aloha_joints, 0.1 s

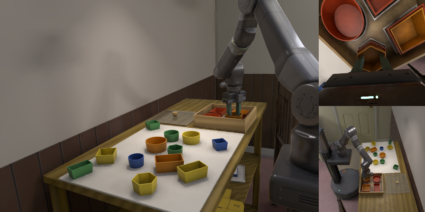R joints 40 49 82 0 49 -12, 422 -395 882, 0 0 -100, -48 -88 0, 47. Torso joints 481. Base. Camera 70 786 1243, 54 -81 -24, -84 -54 -6
[0.706, 0.862, 1.431, -0.002, 0.848, -0.206, 0.43, 0.481, 0.000, 0.000, 0.000]

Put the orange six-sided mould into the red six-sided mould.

[0.707, 0.889, 1.433, -0.002, 0.818, -0.206, 0.45, 0.481, 0.000, 0.000, 0.000]
